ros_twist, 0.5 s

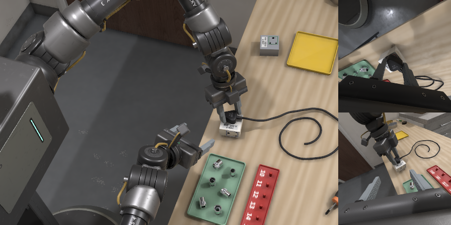R 448 282 146, 23 82 -53, 96 -27 0, 80. L 497 427 63, 19 -15 -97, 64 76 1, 42. Camera 741 -382 1345, -27 49 -83, 93 35 -9

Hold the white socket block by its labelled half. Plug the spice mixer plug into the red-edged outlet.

right_twist: {linear: {x: 0.000, y: -0.002, z: 0.002}, angular: {x: 0.00, y: 0.00, z: 0.00}}
right_gripper: {position: 0.080}
left_twist: {linear: {x: 0.047, y: 0.063, z: 0.000}, angular: {x: 0.00, y: 0.00, z: 0.83}}
left_gripper: {position: 0.032}
